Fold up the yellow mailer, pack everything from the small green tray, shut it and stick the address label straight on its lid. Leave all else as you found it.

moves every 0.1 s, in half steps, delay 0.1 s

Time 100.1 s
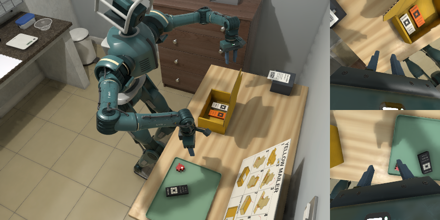C548 R502758412514599499491500400064e422685404 L566735538505598483404500474033e537706613

R448508411500484500500e439530495
R445508412499482502500
R445512412499484502500
R450524415500486500500
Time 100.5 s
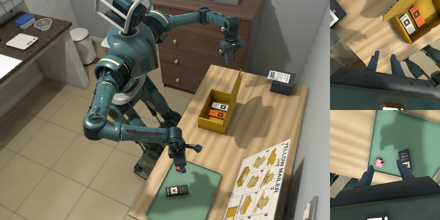C548 R490760393514599501504500400064e410690403 L566735538505598483404500474033e537706613

R455538419500490500500
R466546434
R477546453498498499500
R489530475
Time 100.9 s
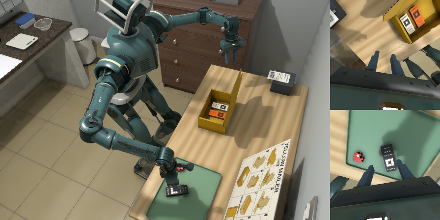C548 R483769379514599502509501400064e407694403 L566735538505598483404500474033e537706613

hold
hold
hold
R504524500
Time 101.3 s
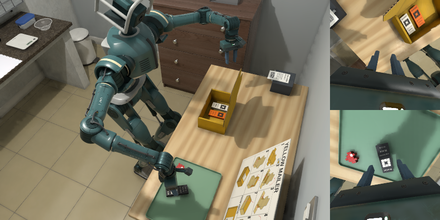C548 R482771378514599501509500400064e408694403 L566735538505598483404500474033e537706613

R507548499500498500500
R506558501
R502550501e522508499
R500530500
